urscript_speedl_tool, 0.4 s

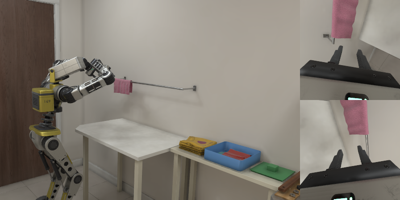R -323 192 2302, 58 61 53, 45 -79 41, 46. L -463 192 2460, 58 62 53, -46 79 -41, 45. Base. Camera 649, 1 16 99, 100 -4 0

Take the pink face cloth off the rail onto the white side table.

speedl(in_tool([0.000, 0.000, 0.000, 0.00, 0.00, 0.00]), a=5) # right
rq_move(148) # right
speedl(in_tool([0.000, 0.000, 0.000, 0.00, 0.00, 0.00]), a=5) # left
rq_move(152) # left
set_base([0.134, 0.000, 0.001])
